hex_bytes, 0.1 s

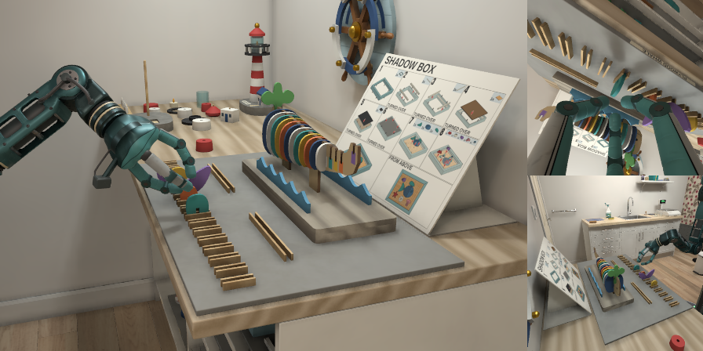R -144 323 938, 67 70 23, -33 0 95, 22, tips 0 -19 152, 16 9 153, -17 10 153. Base. Camera 406, 0 32 95, 100 0 0

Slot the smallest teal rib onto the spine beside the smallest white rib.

82580384B800800800DA9800800800800800800800800800800800800
